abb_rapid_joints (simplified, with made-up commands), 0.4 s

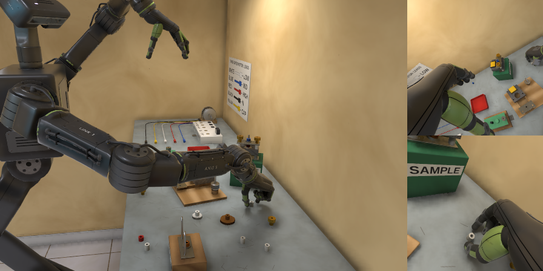R joints 68 42 -74 64 81 -43 8, 650 -266 19, -1 19 -98, 98 21 3, 14, tips 15 27 124, 15 67 125, 7 44 74, -10 40 66, -21 39 59. L joints 136 8 -86 82 98 -96 75, 425 -46 454, 0 0 -100, -100 0 0, 96, tips 15 12 123, 21 -106 124, 4 -106 125, -13 -107 122, -28 -104 102. Torso joints 429. Base. Camera 234 -1060 530, 28 91 -32, 96 -29 2
T_ROB_R: MoveAbsJ [67.5,42.4,-74.3,63.6,80.8,-42.8,8.4], v10, fine, tool0;
T_ROB_R: g_MoveTo 13.7;
T_ROB_R: Set_thumb [15.4,26.8,123.9];
T_ROB_R: Set_index [15.5,67.1,124.9];
T_ROB_R: Set_middle [6.7,43.8,73.8];
T_ROB_R: Set_ring [-10.0,39.9,66.5];
T_ROB_R: Set_little [-21.1,39.3,59.5];
T_ROB_L: MoveAbsJ [135.7,8.4,-86.0,82.2,97.8,-96.3,74.6], v10, fine, tool0;
T_ROB_L: g_MoveTo 96.0;
T_ROB_L: Set_thumb [15.1,12.0,123.1];
T_ROB_L: Set_index [21.1,-105.7,124.2];
T_ROB_L: Set_middle [4.0,-106.2,125.3];
T_ROB_L: Set_ring [-12.5,-106.9,121.5];
T_ROB_L: Set_little [-28.1,-104.4,102.2];
Set_torso [428.7];
Set_base [0.0,0.0,0.0];

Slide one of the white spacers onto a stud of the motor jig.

T_ROB_R: MoveAbsJ [67.5,42.5,-74.3,63.6,80.8,-42.8,8.4], v10, fine, tool0;
T_ROB_R: g_MoveTo 9.1;
T_ROB_R: Set_thumb [15.3,30.3,124.0];
T_ROB_R: Set_index [15.5,64.4,125.0];
T_ROB_R: Set_middle [6.5,43.8,73.2];
T_ROB_R: Set_ring [-10.0,39.9,65.7];
T_ROB_R: Set_little [-21.0,38.8,60.3];
Set_base [0.0,0.2,0.0];
